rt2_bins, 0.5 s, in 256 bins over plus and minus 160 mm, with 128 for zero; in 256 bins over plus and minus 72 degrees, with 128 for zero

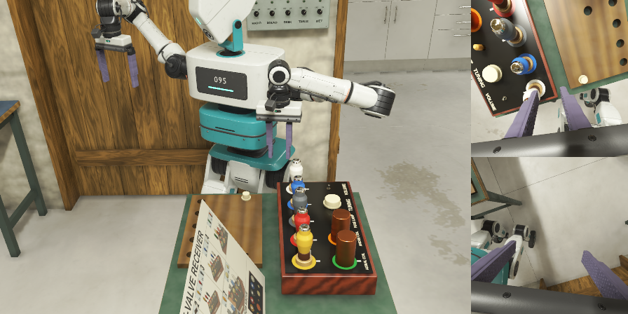R 254 -359 1145, 0 0 -100, 0 -100 0, 128. L 293 289 1018, 0 1 -100, 29 -96 -1, 42. Base. Camera 1426 815 1724, -74 -45 -50, -49 87 -5

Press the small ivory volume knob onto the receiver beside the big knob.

0 128 128 128 128 128 128 0 131 44 100 128 128 128 172 128 128 128
